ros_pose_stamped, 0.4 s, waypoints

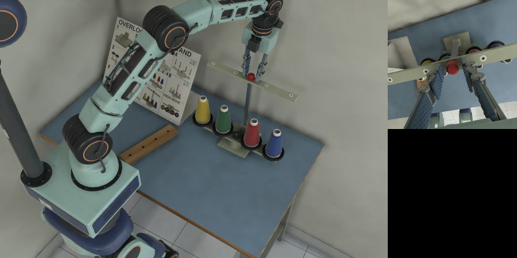R 600 -200 1081, 0 7 -100, 1 -100 -7, 36. Base. Camera -438 -669 2083, 54 37 -75, 56 -83 -1
pose: {position: {x: 0.6002, y: -0.2001, z: 1.0814}, orientation: {x: -0.999, y: -0.004, z: 0.002, w: 0.037}}
gripper: {position: 0.0360}
base: {forward: 0.0000, left: 0.0000, turn_left: 0.000}

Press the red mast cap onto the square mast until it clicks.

pose: {position: {x: 0.5984, y: -0.1989, z: 1.1006}, orientation: {x: -0.999, y: -0.004, z: 0.002, w: 0.037}}
